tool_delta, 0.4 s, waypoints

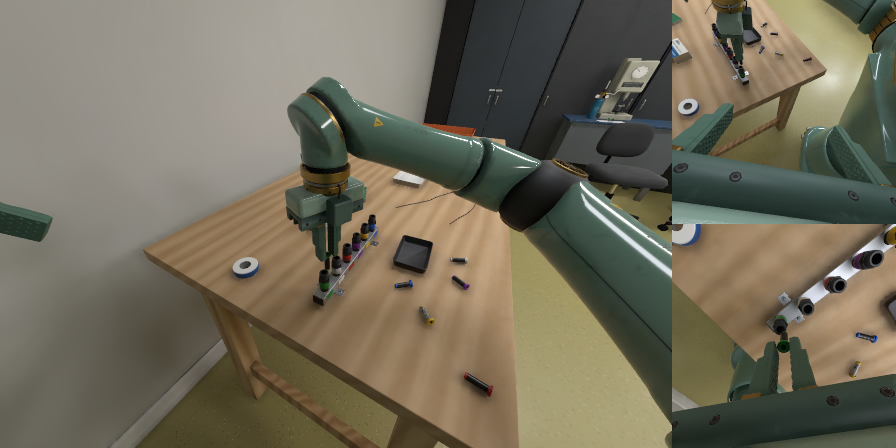R -15 265 320, -1 100 0, 82 1 57, 14. L -211 101 92, 71 64 29, 33 6 -94, 110. Camera 1184, 0 55 84, 100 0 0

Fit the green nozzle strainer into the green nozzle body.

R504495507500500501498 L500500500
